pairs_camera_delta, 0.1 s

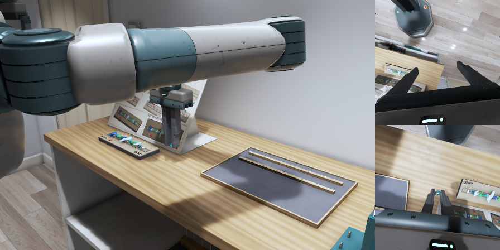R -46 52 984, 1 94 34, -77 -21 60, 18. L -554 -212 1044, 1 94 34, -94 -11 32, 128. Base. Camera 456, -1 -94 -34

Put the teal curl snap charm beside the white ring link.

R: position x=-44 y=-4 z=+16 rotation rx=-0.3 ry=-19.0 rz=-6.4 grip=-18 | L: position x=+0 y=+1 z=+0 | base forward=+0 left=+0 turn_left=+0.0
